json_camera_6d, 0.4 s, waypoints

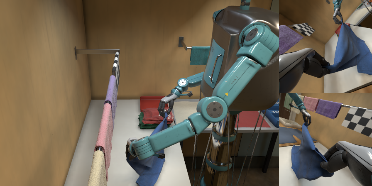R 150 132 1480, -15 99 3, -88 -13 -45, 0, tips 15 40 123, 20 55 125, 5 54 123. L -38 280 1102, -23 76 60, 22 64 -73, 0, tips 13 -42 124, 26 -47 125, 4 -53 126. Base. Camera 986, 0 -89 -45
{"right": {"position": [0.150, 0.132, 1.480], "rotation": [0.441, 0.091, -0.893, -0.885, -0.126, -0.449], "gripper": 0.000, "thumb": [0.015, 0.040, 0.123], "index": [0.020, 0.055, 0.125], "middle": [0.005, 0.054, 0.123]}, "left": {"position": [-0.038, 0.280, 1.102], "rotation": [0.948, 0.032, 0.317, 0.223, 0.645, -0.731], "gripper": 0.000, "thumb": [0.013, -0.042, 0.124], "index": [0.026, -0.047, 0.125], "middle": [0.004, -0.053, 0.126]}, "base": [0.000, 0.000, 0.000]}

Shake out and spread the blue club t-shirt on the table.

{"right": {"position": [0.150, 0.131, 1.479], "rotation": [0.440, 0.091, -0.893, -0.885, -0.126, -0.449], "gripper": 0.000, "thumb": [0.017, 0.051, 0.118], "index": [0.020, 0.045, 0.121], "middle": [0.005, 0.051, 0.122]}, "left": {"position": [-0.037, 0.280, 1.101], "rotation": [0.948, 0.033, 0.316, 0.222, 0.644, -0.732], "gripper": 0.000, "thumb": [0.017, -0.063, 0.115], "index": [0.020, -0.036, 0.119], "middle": [0.005, -0.044, 0.122]}, "base": [0.000, 0.000, -0.001]}
